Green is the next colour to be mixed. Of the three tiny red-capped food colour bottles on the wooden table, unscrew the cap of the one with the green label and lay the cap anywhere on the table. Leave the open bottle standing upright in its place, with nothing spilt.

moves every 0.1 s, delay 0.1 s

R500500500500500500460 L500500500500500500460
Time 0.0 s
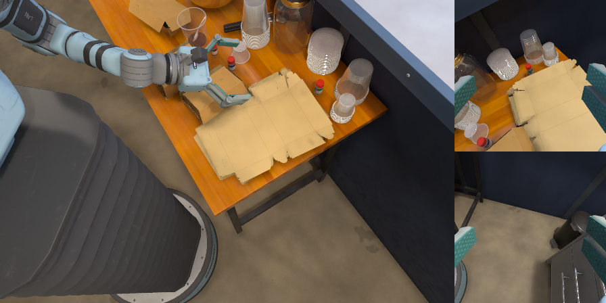C567 R461677201575554539558475423120e366622198 L494652363587543523511529405120e390625376

R502497504501499500460 L502500501499499500460
R506493511502497500460 L506501502499498500460
R512486522503495501460 L509501504498497501460
R518479533505492501460 L510502505497497501460
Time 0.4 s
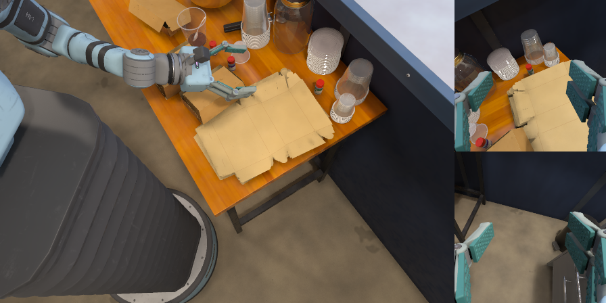C567 R463675204574553542560476424077e367623198 L496652364587543524513528405079e391625376

R522474540507490501469 L513502506497496501467
R523472542508489501500 L517503507496494501500
R524471544508488502500 L521504508495492502500
R524472543507488502500 L521504509494492502500
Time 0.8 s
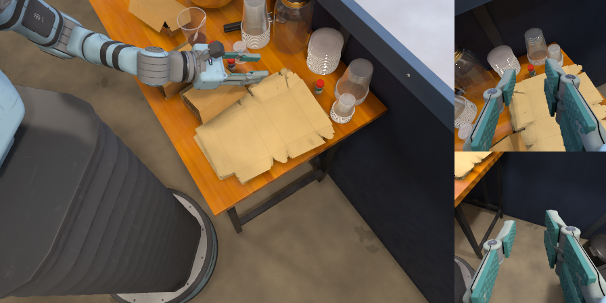C567 R473664220567549556570484431036e375627203 L502653366584546528519523405036e398627375

R525471544508488501500 L522504509494492502500
R524471543508488501500 L522504509494492502500
R523471544508488501500 L522504509494492502500
R523471544508488502500 L522503509494492502500
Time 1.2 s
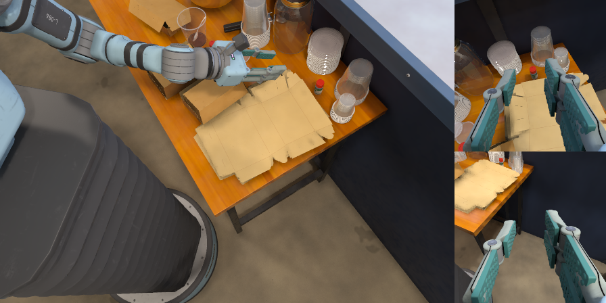C567 R484653238555544571581492442036e392632211 L512655370579551534530516406036e409630373

R523471543508489502500 L522503509494492502500
R523471542507489501500 L523504510494492502500
R523470543507488501500 L522504509494492502500
R523471543508488501500 L521503509494492501500
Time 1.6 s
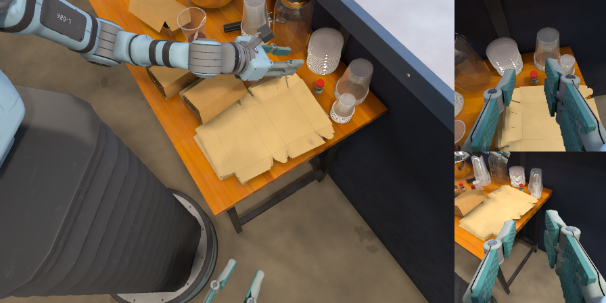C567 R494641256542537583589499455036e410631222 L522657374573557539541509409036e421630370

R523471543508489501500 L521503508495493501500
R523471542507490502500 L520504509495493502500
R523470542507490502500 L517503507495494502500
R522472540507490501500 L513502505496495501500
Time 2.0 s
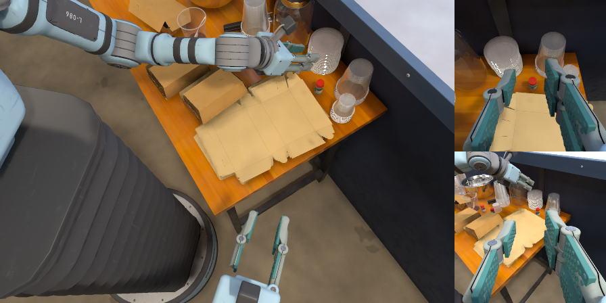C567 R504629274526527592596506471036e429623232 L531659377567562542551503414036e433629367

R519476535506491500500 L510501504497496500500
R513483524503494500500 L508501503498497500500
R507490513502498500500 L505500502498498500500
L502499500499499500500
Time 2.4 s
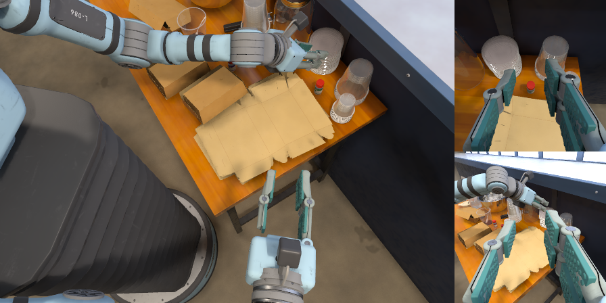C567 R512620287514520597598508484036e443610238 L536660379564564543555500417036e439627365

R500498500500501500500
hold
hold
R500502500 L500502500
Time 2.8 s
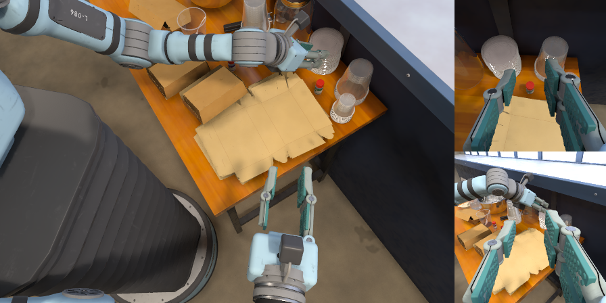C567 R512620287515520597598508483036e444609238 L536660379564564543556500417036e440627365

R500508500e501506500 L500508501e500507500
R500515500e501514500 L500515500e500515500
R500522500e501521500 L499522500e500522500
R500526500e501522500 L500526500e500523499
